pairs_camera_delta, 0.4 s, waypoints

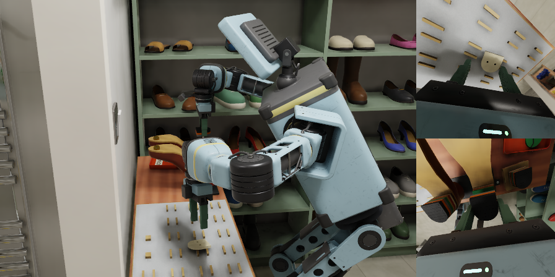R -19 -31 1672, -1 94 34, -13 -33 93, 51. L -27 244 1259, 3 99 15, 41 13 -90, 63. Base. Camera 723, 0 -94 -33

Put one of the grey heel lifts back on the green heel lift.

R: position x=+0 y=+0 z=+0 grip=-10 | L: position x=-1 y=+29 z=-18 rotation rx=-1.0 ry=+4.7 rz=+1.3 | base forward=+0 left=+0 turn_left=+0.0
